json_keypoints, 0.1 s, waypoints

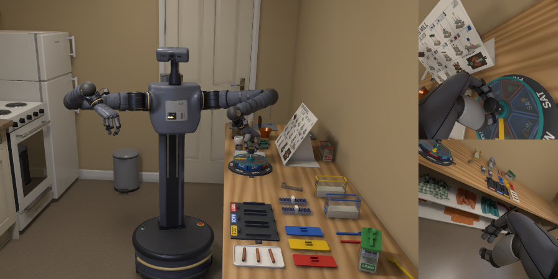R 480 -340 233, 2 6 -100, 62 78 6, 15, tips 15 32 124, 23 62 126, 7 62 125, -10 40 66, -22 39 59. L 425 351 100, -1 0 -100, 16 -99 0, 25, tips 15 -25 124, 24 -64 125, 7 -66 125, -10 -43 56, -22 -42 51. Base. Camera 2262 -282 744, -93 21 -29, 21 98 3
{"right": {"points": [477.2, -347.4, 353.2, 468.7, -354.1, 232.4, 490.4, -326.8, 234.4], "thumb": [14.6, 31.9, 124.4], "index": [23.5, 61.8, 125.9], "middle": [6.6, 61.8, 125.2], "ring": [-10.0, 39.9, 65.7], "little": [-21.7, 38.9, 59.4]}, "left": {"points": [426.1, 351.5, 220.4, 428.8, 329.2, 100.4, 421.9, 373.2, 100.3], "thumb": [14.7, -25.3, 124.0], "index": [24.0, -64.0, 125.3], "middle": [6.7, -65.6, 124.8], "ring": [-9.9, -42.5, 55.8], "little": [-22.0, -41.6, 51.0]}, "base": [0.0, 0.0, 0.000]}

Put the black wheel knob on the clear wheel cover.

{"right": {"points": [477.9, -346.9, 353.4, 468.7, -355.2, 232.7, 490.8, -327.4, 234.3], "index": [23.4, 61.8, 125.9], "middle": [6.6, 61.9, 125.1], "ring": [-10.0, 40.0, 64.9], "little": [-21.5, 38.9, 59.4]}, "left": {"points": [425.9, 349.6, 206.4, 427.2, 334.6, 86.4, 422.7, 363.9, 86.3], "thumb": [16.0, -38.1, 121.1], "index": [22.7, -57.3, 123.2], "middle": [6.5, -60.7, 123.3], "ring": [-10.0, -42.3, 56.0], "little": [-21.7, -41.6, 51.0]}}
